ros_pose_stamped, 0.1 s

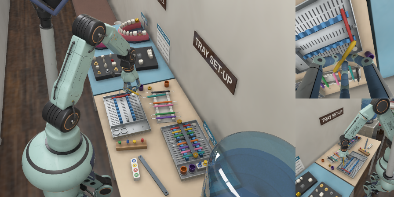R 301 325 90, 5 4 -100, 70 71 7, 11, tips 0 -16 146, 10 6 145, -11 6 146. Base. Camera 212 -934 1168, 10 73 -67, 99 -16 -2
pose: {position: {x: 0.3009, y: 0.3253, z: 0.0898}, orientation: {x: 0.380, y: 0.924, z: 0.030, w: 0.016}}
gripper: {position: 0.0112}
thumb: {thumb_x: 0.0000, thumb_y: -0.0165, thumb_z: 0.1462}
index: {index_x: 0.0100, index_y: 0.0064, index_z: 0.1455}
middle: {middle_x: -0.0107, middle_y: 0.0063, middle_z: 0.1460}
base: {forward: 0.0000, left: 0.0000, turn_left: 0.000}

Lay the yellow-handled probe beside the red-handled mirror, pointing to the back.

pose: {position: {x: 0.2894, y: 0.3280, z: 0.0868}, orientation: {x: 0.302, y: 0.953, z: 0.031, w: 0.013}}
gripper: {position: 0.0003}
thumb: {thumb_x: 0.0000, thumb_y: -0.0101, thumb_z: 0.1433}
index: {index_x: 0.0063, index_y: 0.0022, index_z: 0.1430}
middle: {middle_x: -0.0069, middle_y: 0.0021, middle_z: 0.1435}
base: {forward: 0.0000, left: -0.0001, turn_left: 0.000}
